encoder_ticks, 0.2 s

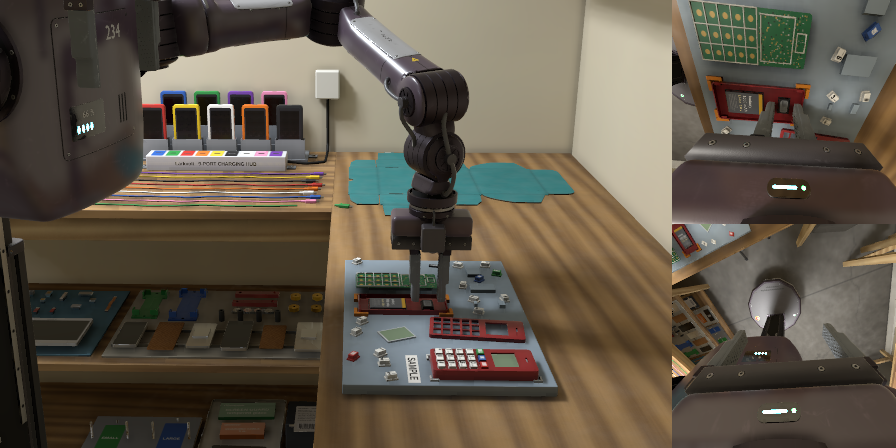R joints 170 40 -100 133 -73 73 -170, 230 -105 401, 0 0 -100, 0 -100 0, 110. L joints 97 45 -114 94 -71 3 64, 496 244 40, 0 0 -100, 96 27 0, 26. Torso joints 699. Base. Camera 697 -893 530, -27 91 -32, 96 29 0
3978,2498,911,3562,1218,2874,112,110,3149,2563,751,3121,1243,2086,2779,26,699,0,0,2048

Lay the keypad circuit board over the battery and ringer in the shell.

3979,2498,911,3562,1219,2874,113,110,3172,2584,747,3148,1231,2092,2696,59,699,0,0,2048
